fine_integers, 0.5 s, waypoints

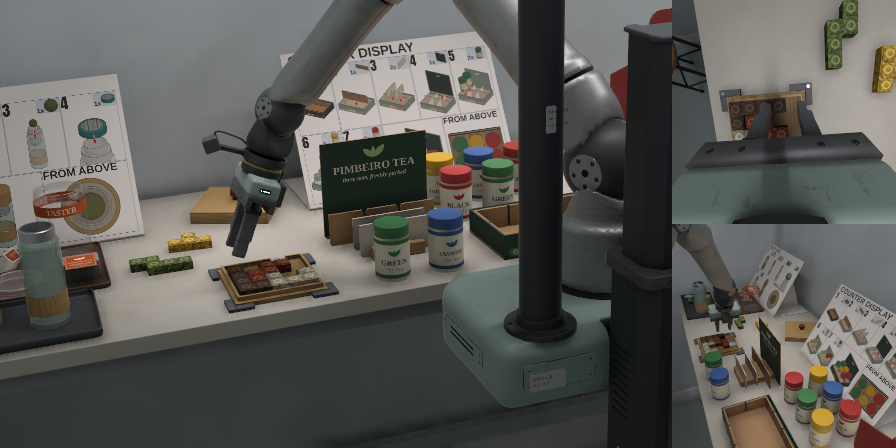R 414 435 61, 0 39 -92, 100 0 0, 37. Camera -1214 718 692, 90 -25 -35, -28 -96 -6
41417,43514,6065,-20051,-19995,-4003,3727

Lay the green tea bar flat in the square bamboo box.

49521,49870,4807,-20987,-20698,-2708,4027
